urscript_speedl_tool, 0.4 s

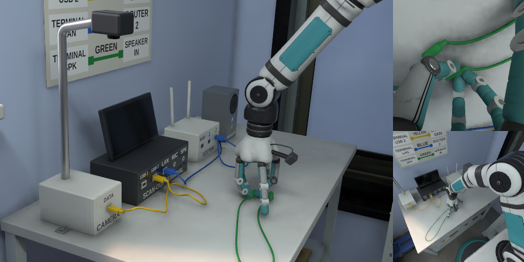R 165 512 1144, 0 100 0, -99 0 16, 7, tips 0 -11 145, 97 -32 141, 7 10 145, -7 10 146, -98 -32 141. Camera 1376, 2 30 95, 100 -5 0

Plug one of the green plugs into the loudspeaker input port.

speedl(in_tool([0.000, 0.002, -0.034, 0.00, 0.00, 0.00]), a=5)
rq_move(255)
set_thumb([0.000, 0.000, 0.000])
set_index([-0.003, 0.001, 0.001])
set_middle([0.000, 0.000, 0.000])
set_ring([0.000, 0.000, 0.000])
set_little([0.000, 0.000, 0.000])
